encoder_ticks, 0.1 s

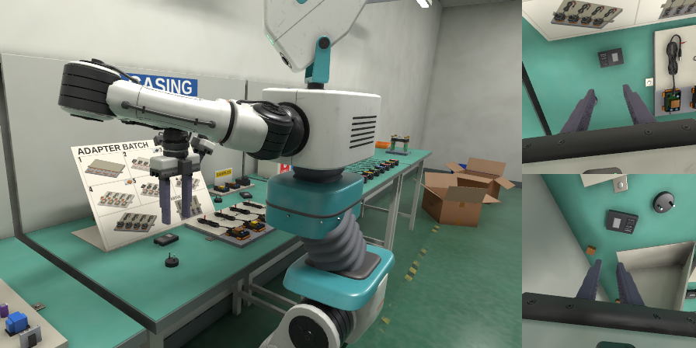R joints 98 19 -119 49 -43 58 127, 662 -107 894, 16 44 -89, -93 36 1, 30. L joints 112 57 -114 131 -85 78 -109, 341 220 900, 0 0 -100, 0 -100 0, 56. Torso joints 334. Base. Camera -325 782 1227, 56 -80 -23, -81 -58 5
3161,2265,693,2602,1555,2703,3487,30,3319,2695,748,3534,1083,2936,806,56,334,0,0,2048

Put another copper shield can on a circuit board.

3128,2213,665,2542,1550,2588,3647,30,3319,2695,748,3534,1084,2936,805,56,334,0,0,2048
